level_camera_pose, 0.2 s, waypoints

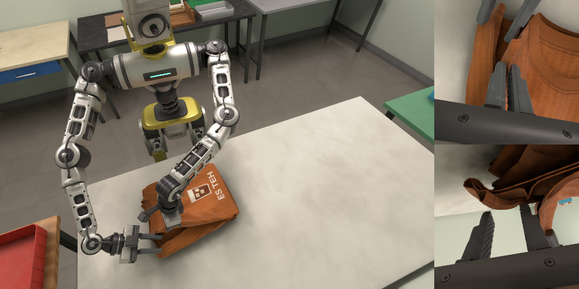R -241 840 238, 87 47 12, -10 -6 99, 33. L -201 795 284, -18 97 -18, -43 9 90, 5. Base. Camera 912, -3 78 63, 100 4 0
R440710309587547512490494599033 L450699321482597482457509590005 B500500500

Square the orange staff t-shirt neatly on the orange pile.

R442712310588547512488497599033 L450699321482597482456509590002
